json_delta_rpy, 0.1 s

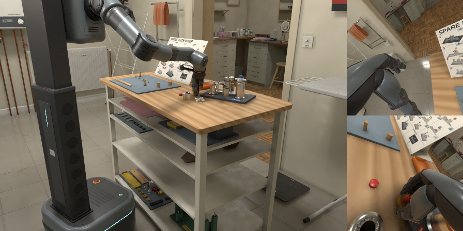R 474 -426 869, -2 0 -100, 83 56 -2, 27, tips 16 24 123, 25 68 125, 6 67 125, -13 42 57. L 643 268 1217, 0 0 -100, -98 -20 0, 96, tips 17 13 122, 29 -106 123, 6 -107 125, -18 -107 121. Base. Camera -808 -1313 1288, 73 60 -34, 63 -78 -1

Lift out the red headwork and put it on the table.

{"right": {"position": {"x": 0.1, "y": 0.0, "z": 8.9}, "grip": 0.42, "thumb": {"thumb_x": 0.0, "thumb_y": -3.8, "thumb_z": 0.0}, "index": {"index_x": 0.6, "index_y": 4.2, "index_z": 0.0}, "middle": {"middle_x": 0.0, "middle_y": 4.8, "middle_z": 0.0}, "ring": {"ring_x": -0.2, "ring_y": -0.2, "ring_z": 2.3}}}
